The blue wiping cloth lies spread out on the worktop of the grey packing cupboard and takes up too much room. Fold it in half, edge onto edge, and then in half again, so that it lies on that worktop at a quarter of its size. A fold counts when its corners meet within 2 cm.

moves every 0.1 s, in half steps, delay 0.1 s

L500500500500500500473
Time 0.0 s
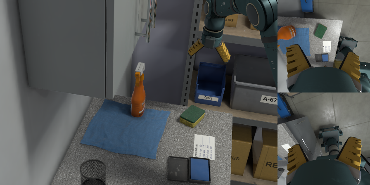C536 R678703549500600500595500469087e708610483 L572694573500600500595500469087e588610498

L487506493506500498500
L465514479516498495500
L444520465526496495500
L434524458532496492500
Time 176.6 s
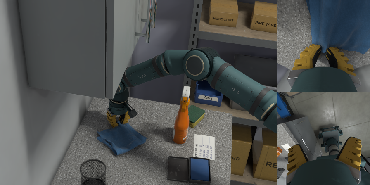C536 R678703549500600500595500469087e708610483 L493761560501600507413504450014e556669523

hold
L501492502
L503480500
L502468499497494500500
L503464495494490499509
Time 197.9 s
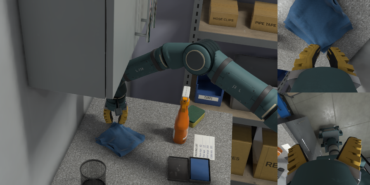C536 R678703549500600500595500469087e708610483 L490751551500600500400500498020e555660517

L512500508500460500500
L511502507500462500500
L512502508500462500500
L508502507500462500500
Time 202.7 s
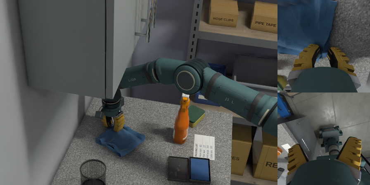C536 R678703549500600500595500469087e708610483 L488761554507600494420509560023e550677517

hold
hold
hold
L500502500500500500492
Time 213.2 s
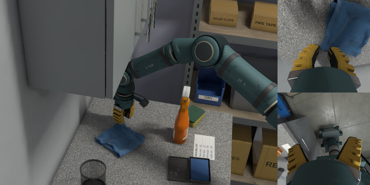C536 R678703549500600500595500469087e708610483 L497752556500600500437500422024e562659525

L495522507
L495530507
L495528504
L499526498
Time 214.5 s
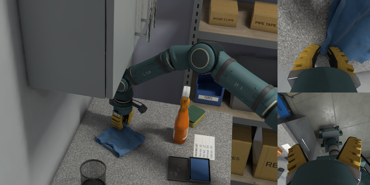C536 R678703549500600500595500469087e708610483 L496760557500600500437500422019e560666526

hold
L499500498500500500490
L496500495
L495500494500500500489
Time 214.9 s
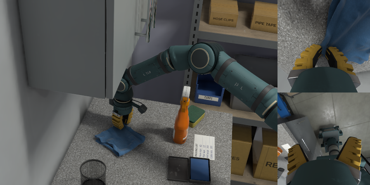C536 R678703549500600500595500469087e708610483 L496760557500600500437500422010e560666526

L495500494
L494500492
L494500492
L495500494
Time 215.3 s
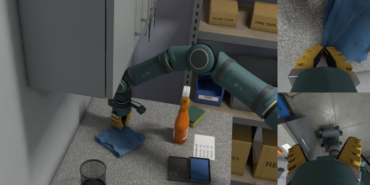C536 R678703549500600500595500469087e708610483 L495760555500600500437500422000e560666525

L496500495
hold
hold
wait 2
L500490500
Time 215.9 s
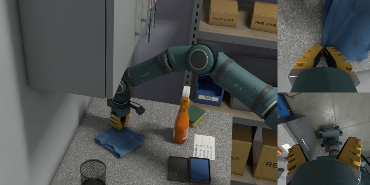C536 R678703549500600500595500469087e708610483 L494760555500600500437500422000e559666524

L502478499500500500522
L506470501
L511472501
L515478503
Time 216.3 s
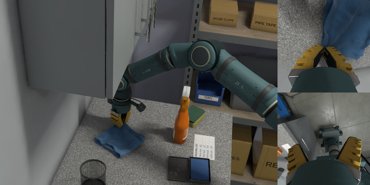C536 R678703549500600500595500469087e708610483 L495756555500600500437500422001e560663524

L515486503
L511490501
hold
hold
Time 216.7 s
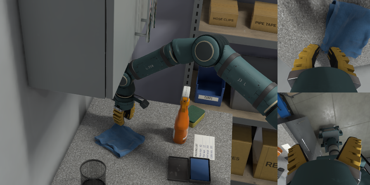C536 R678703549500600500595500469087e708610483 L498753555500600500437500422024e562658524

hold
L497500500500516500500
L493500498500532500500
L490500497500540500500
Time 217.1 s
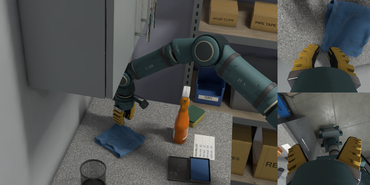C536 R678703549500600500595500469087e708610483 L498753555500600500432500427024e562658524

L490500497500540500500
L492500496500540500500
L492498496500540500500
L492498496500538500500
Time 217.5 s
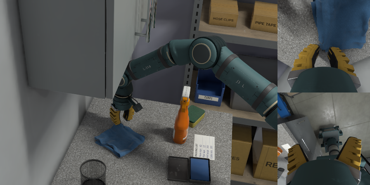C536 R678703549500600500595500469087e708610483 L496753554500600500414500450024e560659523

L492500496500538500500
L493500498500538500500e488500484
L492500496500540500500
L492498496500540500500
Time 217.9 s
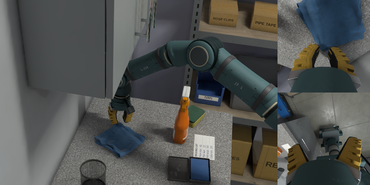C536 R678703549500600500595500469087e708610483 L494753554500600500403500475024e558659520

L492498496500540500500
L493500498500538500500
L492500496500538500500
L490500497500540500500
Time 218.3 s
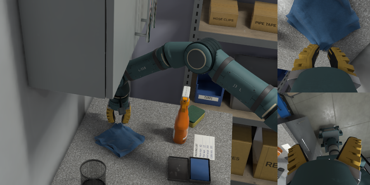C536 R678703549500600500595500469087e708610483 L492752553500600500400500504024e556659518

L490500497500540500500
L493500498500540500500
L492500496500538500500
L492498496500538500500
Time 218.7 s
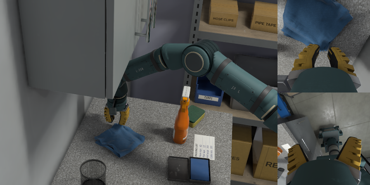C536 R678703549500600500595500469087e708610483 L491752552500600500405500532024e554660516

L492500496500538500500
L492500496500540500500
L493500498500540500500
L493500498500540500500
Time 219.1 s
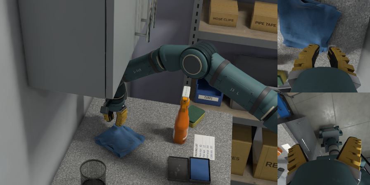C536 R678703549500600500595500469087e708610483 L489752552500600500418500557024e552661515

L492500496500538500500
L490500497502538499500
L490498497500540500500
L492500496500540500500
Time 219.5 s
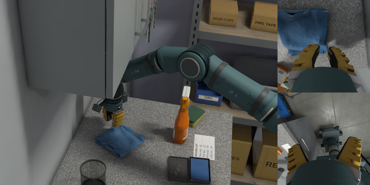C536 R678703549500600500595500469087e708610483 L487752551500600500437500578024e551662513

L492500496500540500500
L492500496500538500500
L492500496500538500500
L493500498500538500500
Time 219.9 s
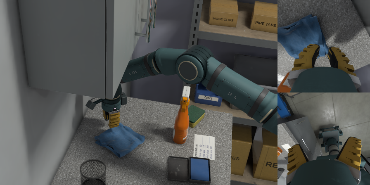C536 R678703549500600500595500469087e708610483 L485752550500600500462500592024e549663511

L493500498500540500500
L492500496500540500500
L492500496500538500500
L492500496500538500500
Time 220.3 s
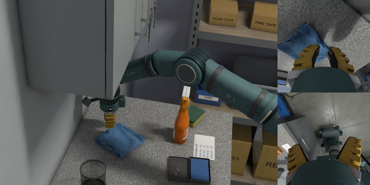C536 R678703549500600500595500469087e708610483 L484752549500600500489500599024e548664510

L492498499500540500500
L490498497500540500500
L492500496500538500500
L492500496500538500500
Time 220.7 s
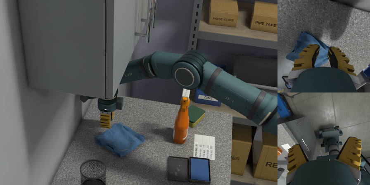C536 R678703549500600500595500469087e708610483 L482752549500600500518500598024e546666508

L492500496500540500500
L493500498500540500500
L492502496500536500500
L494508499500522503500
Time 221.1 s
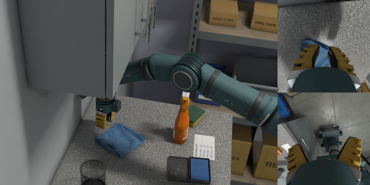C536 R678703549500600500595500469087e708610483 L481752548500600500545500590024e545667507

L499518498499508506500
L503524500498502507500
L501526502498500507500
L501524502498500504500
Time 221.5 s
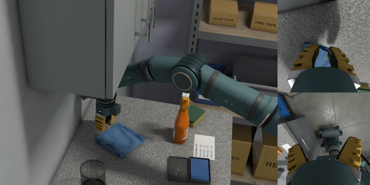C536 R678703549500600500595500469087e708610483 L480755548496600499551503586024e545668507

L500522500
L500518500
L500518500
L500514500
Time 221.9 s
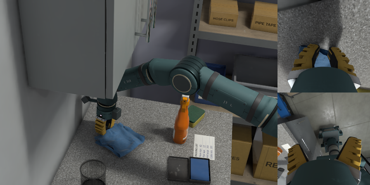C536 R678703549500600500595500469087e708610483 L480760548495600498551504586024e545671508

L499510498
hold
L500504500500500500507
hold
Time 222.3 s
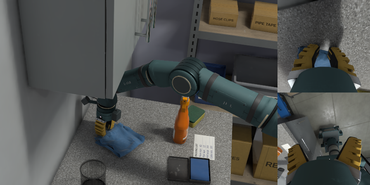C536 R678703549500600500595500469087e708610483 L480761548495600498551504586024e545672508

hold
hold
L500504500500500500505
L500504497
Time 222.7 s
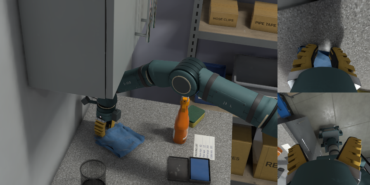C536 R678703549500600500595500469087e708610483 L480761548495600498551504586037e545672508

L498504494500500500505
L497504492
L495504494502500499505
L495504494
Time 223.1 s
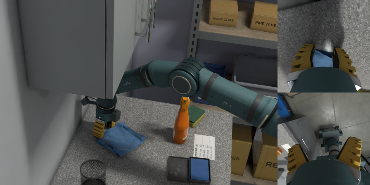C536 R678703549500600500595500469087e708610483 L480761547495600499551504586051e545672508

L497504492
L497504492
L495504491
hold
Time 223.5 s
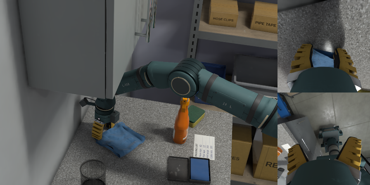C536 R678703549500600500595500469087e708610483 L479761546495600499551503586053e544672507

hold
hold
L503484500
L508464504
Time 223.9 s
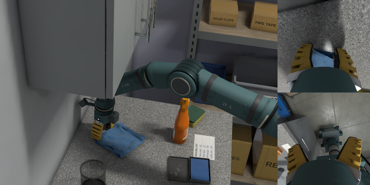C536 R678703549500600500595500469087e708610483 L479761545496600499551503586053e544672506

L520448512
L534448517500500500516e515442496
L535460518e518448496
L530474515
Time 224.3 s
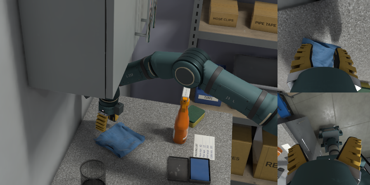C536 R678703549500600500595500469087e708610483 L483752548495600499551503586055e546663506

L517488509
hold
hold
hold
hold
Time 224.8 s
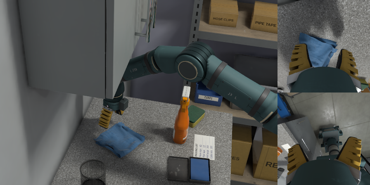C536 R678703549500600500595500469087e708610483 L486749549495600499551503586071e548658507

hold
L501500502502484496489
L502500503503470490500
L502502503502462493500
L504502502500460497500
